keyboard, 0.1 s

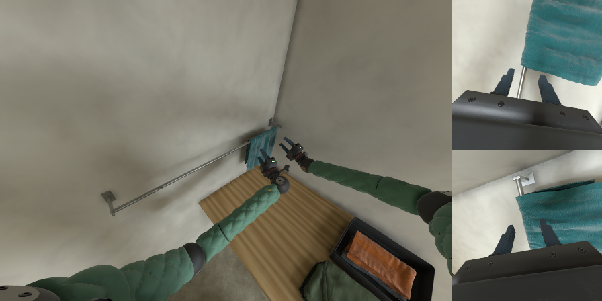R 380 569 823, -53 -26 80, -17 96 20, 51. L 199 551 670, -29 -13 95, -9 99 11, 51. Base. Head 9 37. Camera 1705, 0 61 79, 100 1 0

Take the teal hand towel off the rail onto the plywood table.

R> d3 w11 i1 j1 L> d3 r2 w11
